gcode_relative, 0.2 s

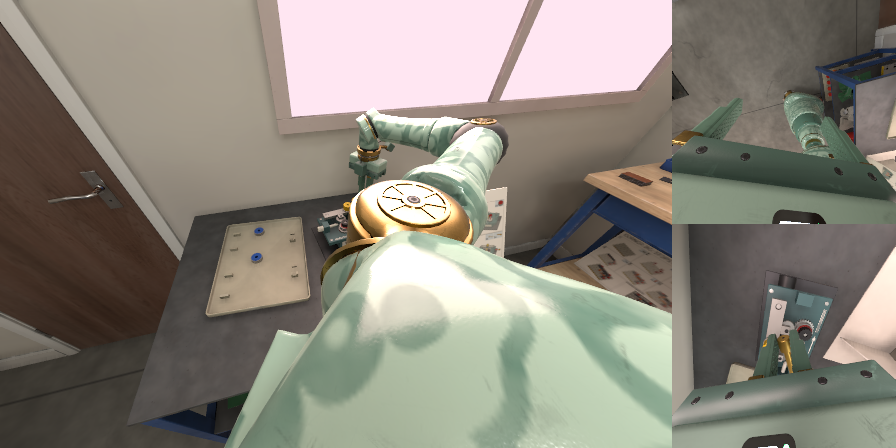R 144 -716 167, 0 0 -100, -89 46 0, 17. L 466 334 425, 1 0 -100, 0 -100 0, 110. Base. Head -74 42. Camera 68 -81 592, 20 -71 -67, -96 -27 0

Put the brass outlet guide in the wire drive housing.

T1 G91 G1 X-37.2 Y-15.7 Z-2.8 A0.1 B-0.3 C-8.1 S0.0
